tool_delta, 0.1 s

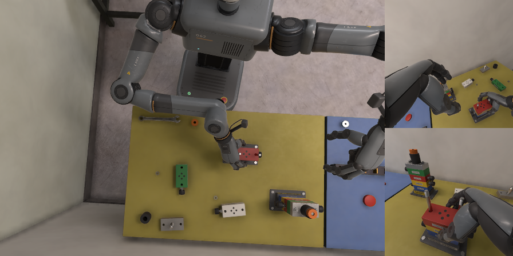R 197 1005 -10, 57 82 -2, -5 1 -100, 58, tips 16 10 124, 27 84 125, 6 84 125, -13 42 59. L 355 651 -3, -38 93 2, 6 0 100, 60, tips 17 -8 124, 27 -85 125, 6 -85 125, -13 -40 67. Base. Camera 1126, 0 100 9, 100 0 0

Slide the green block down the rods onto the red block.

R500500500500500500504t500497500i500502500m500501500r500499505 L500500500500500500499t500500500i500500500m500500500r500500501 B500500500
